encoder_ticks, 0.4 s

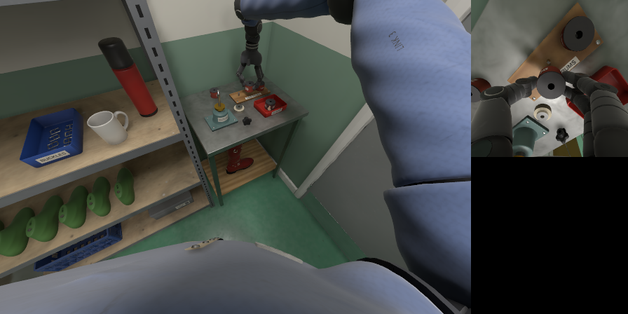R joints 107 -2 -127 52 -70 36 -113, 991 43 901, 0 0 -100, -20 -98 0, 40, tips 0 -31 176, 15 31 178, -15 32 178. Torso joints 592. Base. Camera 131 7 1397, 57 8 -82, 13 -99 0
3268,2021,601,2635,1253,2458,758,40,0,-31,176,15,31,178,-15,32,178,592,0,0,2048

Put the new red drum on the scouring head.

3347,2041,637,2747,1235,2468,728,26,0,-16,171,15,18,175,-15,18,175,592,0,0,2048
